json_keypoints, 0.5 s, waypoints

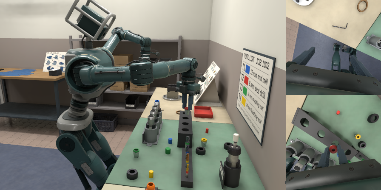R 529 -202 153, 1 0 -100, 61 -79 1, 24. L 341 239 231, 0 0 -100, 0 -100 0, 110. Base. Camera 286 -1251 512, 2 96 -27, 100 -3 0
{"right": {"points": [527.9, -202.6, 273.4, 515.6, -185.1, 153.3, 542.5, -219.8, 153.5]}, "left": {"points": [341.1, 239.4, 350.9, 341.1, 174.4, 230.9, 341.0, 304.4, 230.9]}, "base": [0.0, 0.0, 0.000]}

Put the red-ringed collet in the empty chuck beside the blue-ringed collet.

{"right": {"points": [409.1, -129.3, 306.7, 403.1, -121.0, 186.8, 415.3, -136.8, 186.7]}, "left": {"points": [340.9, 239.4, 350.8, 341.0, 174.5, 230.8, 340.9, 304.5, 230.8]}, "base": [-0.2, -0.1, 0.000]}
